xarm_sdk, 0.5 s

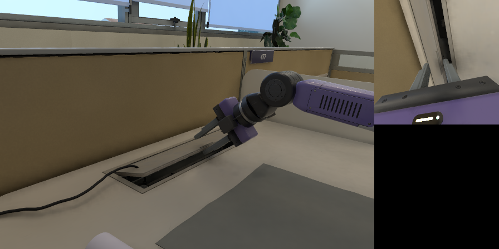R 734 -334 41, 74 0 -68, -68 0 -74, 35. Camera 316 266 316, 60 -75 -30, -77 -63 5
arm.set_servo_cartesian([733.6, -334.3, 40.7, -132.6, -0.1, -90.1])
arm.set_gripper_position(274)

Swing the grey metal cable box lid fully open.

arm.set_servo_cartesian([795.4, -333.9, 98.6, -132.3, -0.2, -90.1])
arm.set_gripper_position(268)
